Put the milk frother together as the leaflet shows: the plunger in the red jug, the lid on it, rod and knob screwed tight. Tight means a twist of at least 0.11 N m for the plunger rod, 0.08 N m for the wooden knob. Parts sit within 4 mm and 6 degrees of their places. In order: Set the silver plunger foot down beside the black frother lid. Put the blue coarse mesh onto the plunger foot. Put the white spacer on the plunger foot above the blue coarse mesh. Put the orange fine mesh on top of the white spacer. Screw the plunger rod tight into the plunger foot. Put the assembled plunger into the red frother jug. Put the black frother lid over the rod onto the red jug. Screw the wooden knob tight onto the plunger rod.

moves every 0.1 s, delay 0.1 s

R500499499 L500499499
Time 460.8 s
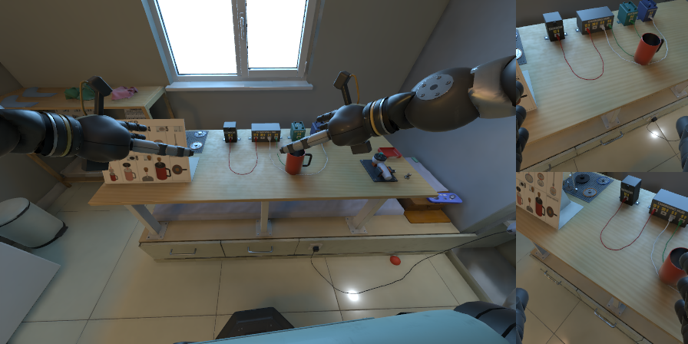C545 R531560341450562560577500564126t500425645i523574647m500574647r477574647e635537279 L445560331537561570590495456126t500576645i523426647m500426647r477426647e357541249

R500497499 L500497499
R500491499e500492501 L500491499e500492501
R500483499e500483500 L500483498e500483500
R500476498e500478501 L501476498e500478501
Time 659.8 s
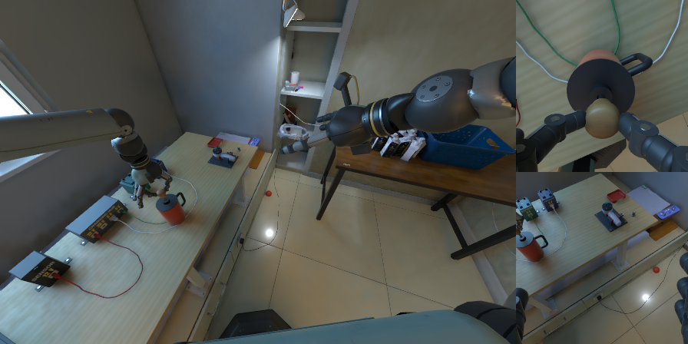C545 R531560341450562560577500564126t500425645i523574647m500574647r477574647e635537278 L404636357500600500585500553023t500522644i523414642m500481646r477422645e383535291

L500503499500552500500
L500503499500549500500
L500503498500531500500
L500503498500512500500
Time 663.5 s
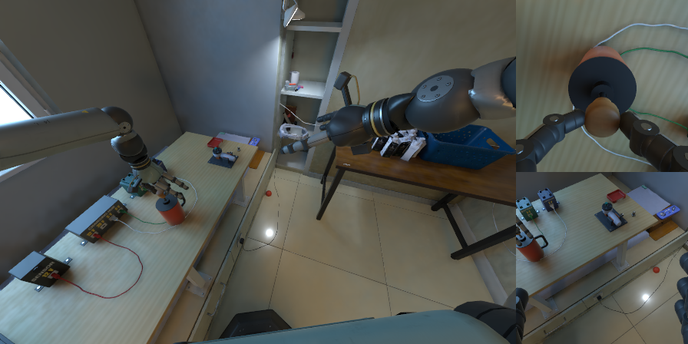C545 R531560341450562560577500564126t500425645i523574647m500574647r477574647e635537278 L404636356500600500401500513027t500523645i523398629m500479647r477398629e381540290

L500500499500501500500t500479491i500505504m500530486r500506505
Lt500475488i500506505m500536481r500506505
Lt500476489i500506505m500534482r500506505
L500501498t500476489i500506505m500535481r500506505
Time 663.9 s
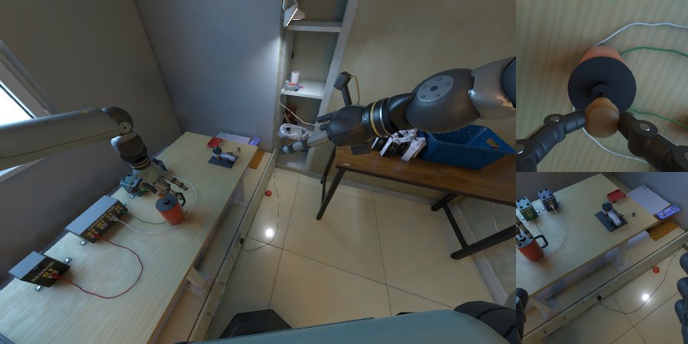C545 R531560341450562560577500564126t500425645i523574647m500574647r477574647e635537278 L404636356500600500401500514023t500521644i523402633m500480646r477402633e381540290

L500503498501501500500t500476489i500507505m500536481r500507505
L500505499t500475489i500507504m500537481r500507505
L500506499i500507504
L500507499i500507504m500537480r500505503
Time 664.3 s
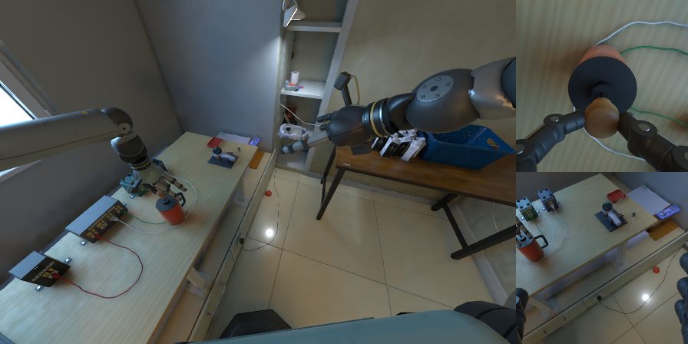C545 R531560341450562560577500564126t500425645i523574647m500574647r477574647e635537278 L404636356500600501401500515023t500521644i523410639m500480646r477410639e380541290

Li500507504r500503502
Li500507504
Lt500474488r500502501
L500506498499502500500i500504501m500538480r500501500
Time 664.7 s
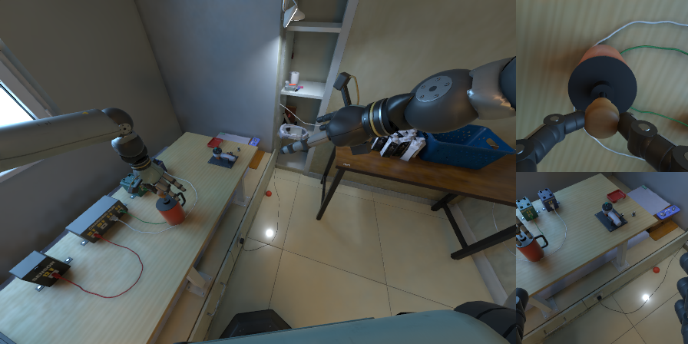C545 R531560341450562560577500564126t500425645i523574647m500574647r477574647e635537279 L404637357500600501401500515023t500521644i523418643m500480645r477413641e380541290

L500508498498506500500
L500509498498512500500i500501500r500502501
L500509498499521500500r500504502
L500509498499531500500m500538479
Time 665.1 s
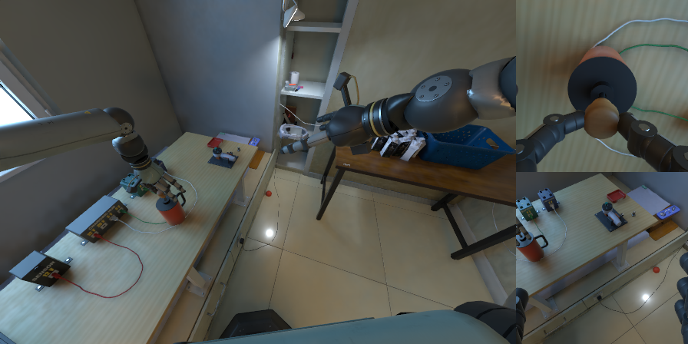C545 R531560341450562560577500564126t500425645i523574647m500574647r477574647e634537279 L404637357500600500403500524023t500521644i523422645m500480645r477415642e381541291

L500509498499542501500r500503501
L500509498499551501500m500539479r500503501e506493504
L500509498499554500500r500503501e506491503
L500509498499555500500e503498502
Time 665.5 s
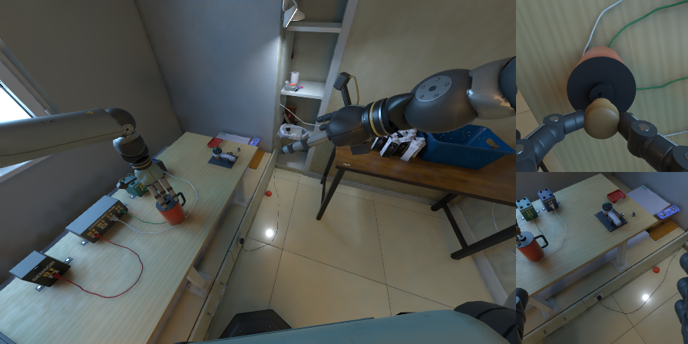C545 R531560341450562560577500564126t500425645i523574647m500574647r477574647e634537279 L404637357499600500433500574022t500521644i523422645m500480645r477420644e382538292

L500509498500555501500e501503502
L500509498500554501500e500503501
L500509498499555500500e501504502
L500509497499555500500e500507502
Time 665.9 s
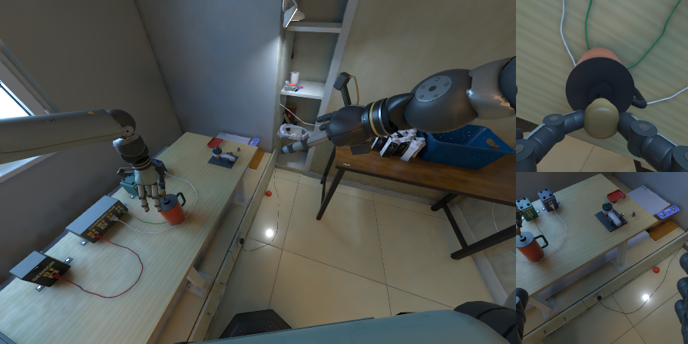C545 R531560341450562560577500564126t500425645i523574647m500574647r477574647e634537279 L404637357499600501507499600023t500521644i523422645m500480645r477422645e383536292

L500509497499556501500e500505501
L500509497500555501500e500504501
L500509497500555500500e499506501
L499509497499555500500e500503501
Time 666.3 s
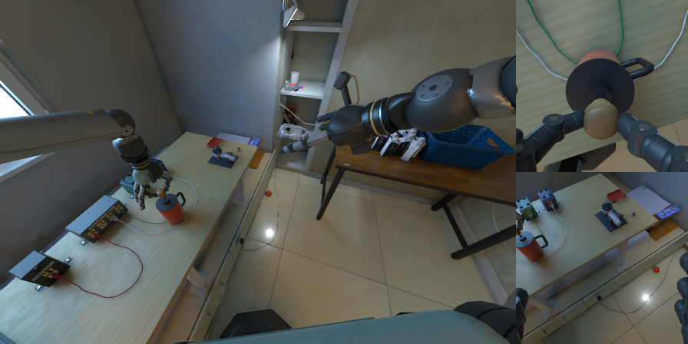C545 R531560341450562560577500564126t500425645i523574647m500574647r477574647e634537279 L404637357499600501578500562023t500520644i523422645m500480645r477422645e382535291

L499509498499555501500e501504502
L500509498499552501500
L500509497499533500500
L500509497500512500500
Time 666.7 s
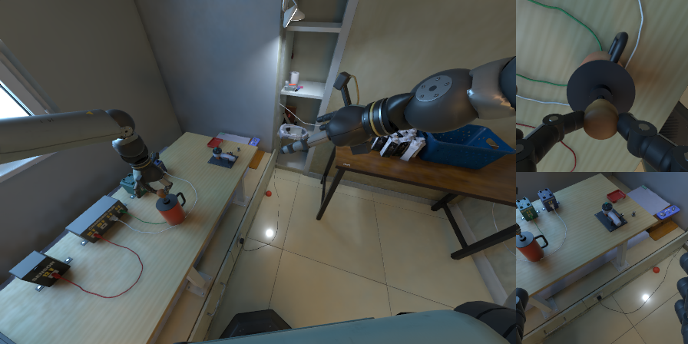C545 R531560341450562560577500564126t500425645i523574647m500574647r477574647e634537279 L404637357500600501599501488023t500520644i523422645m500480645r477422645e382535291

L499509498500503500500
hold
L499508497t500480492m500531486
L500504497t500493498m500511497
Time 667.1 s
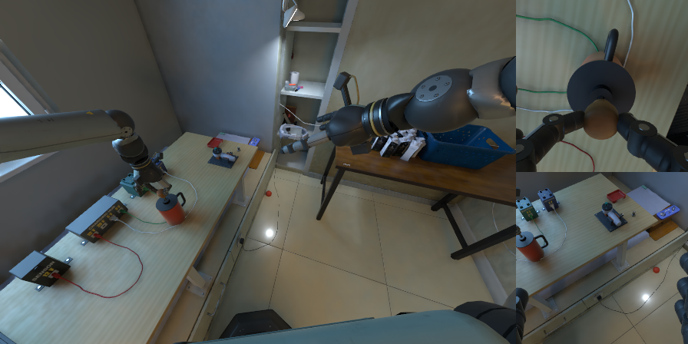C545 R531560341450562560577500564126t500425645i523574647m500574647r477574647e634537279 L404637357500600502598501478023t500520644i523422645m500480645r477422645e382535291

L500500498499502500500t500501500m500501500
L500499498m500501500
L500498498t500501500m500501500
L500488498m500501500
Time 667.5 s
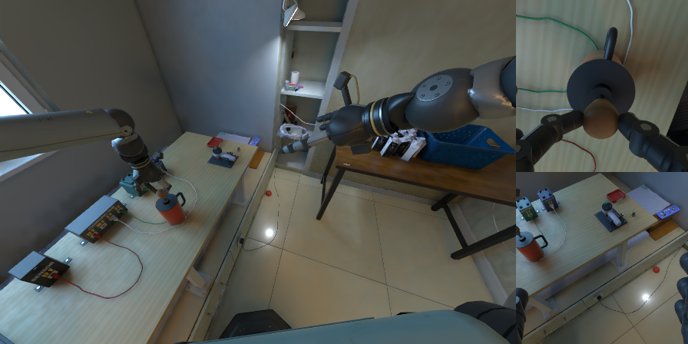C545 R531560341450562560577500564126t500425645i523574647m500574647r477574647e635537278 L404636356500600500597500477027t500522644i523422645m500478646r477422645e383534290

L501477496502498500500t500502500m500498500
L503471488506493501500t500507500i500492496m500493500r500492496
L506473478511489502500t500511500i500487493m500490500r500484491
L507478472514486502500t500514501i500486492m500488501r500484490
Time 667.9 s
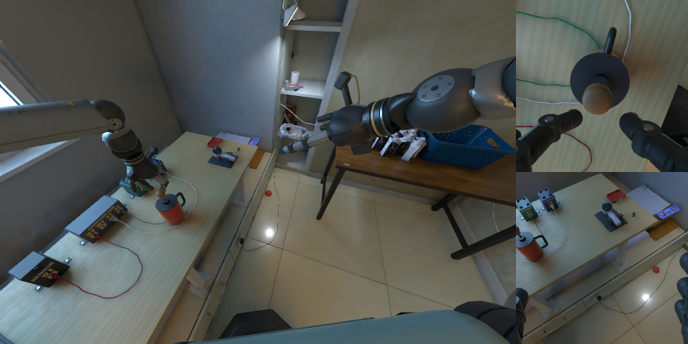C545 R531560341450562560577500564126t500425645i523574647m500574647r477574647e635536278 L405627353498600507599503484034t500526644i523418643m500474646r477418643e379530285

L507483470515484501500t500514501i500487492m500488501r500486490
L508485470516484500500t500513500i500489493m500489500r500490493
L509486471516485499500t500509500i500491493
L508487473515486499500r500496497
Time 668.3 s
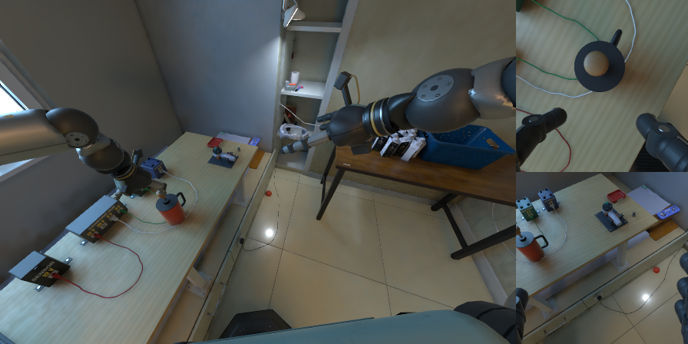C545 R531560341450562560577500564126t500425645i523574647m500574647r477574647e635537278 L408619341493595529600505508063t500541645i523401632m500460647r477400631e368530269

L507489476513487499500m500498500
L506491481511490499500i500498498
L504494487507494499500
L502497494503498499500i500498498
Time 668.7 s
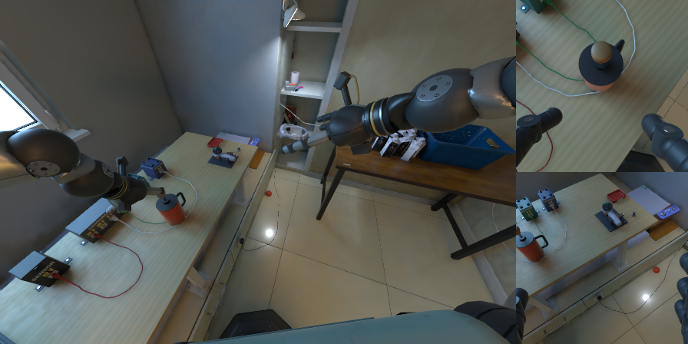C545 R531560341450562560577500564126t500425645i523574647m500574647r477574647e635537279 L411615333488588545597501525069t500544645i523399631m500457647r477397629e362533260

L501499498
L500499499500500500500
hold
hold
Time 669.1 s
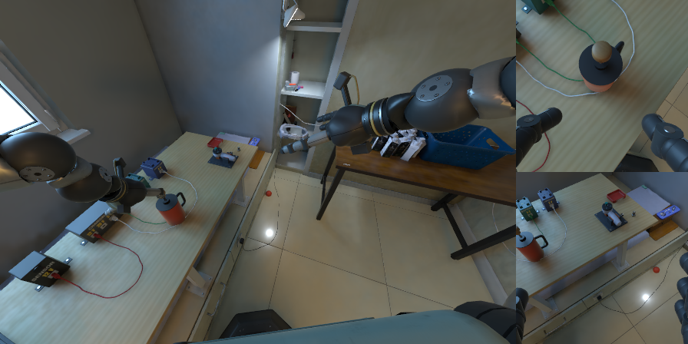C545 R531560341450562560577500564126t500425645i523574647m500574647r477574647e635537278 L411614332488588546596500526069t500544645i523400631m500457647r477397629e362533258

hold
hold
hold
hold
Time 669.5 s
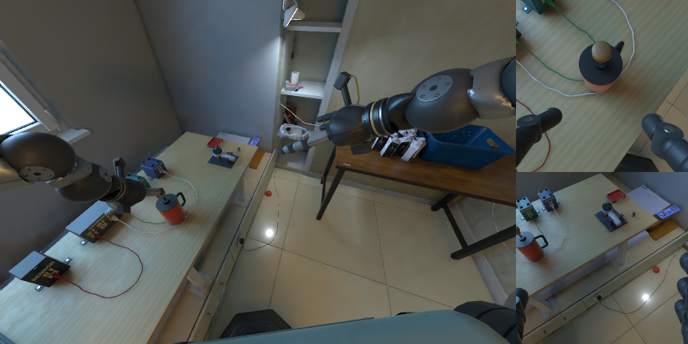C545 R531560341450562560577500564126t500425645i523574647m500574647r477574647e635537278 L411614332488588546596500526069t500544645i523400631m500457647r477397629e362533258

hold
hold
hold
hold
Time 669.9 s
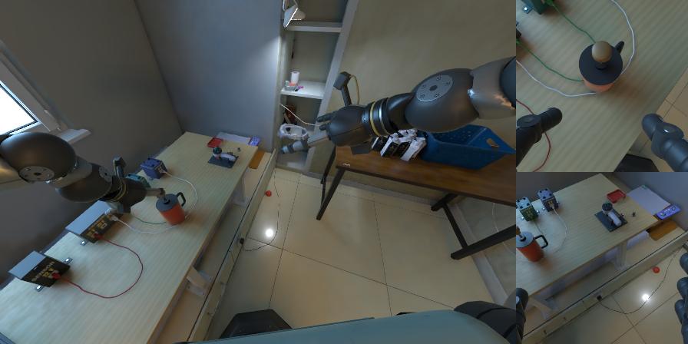C545 R531560341450562560577500564126t500425645i523574647m500574647r477574647e635537278 L411614332488588546596500526069t500544645i523400631m500457647r477397629e362533258

done
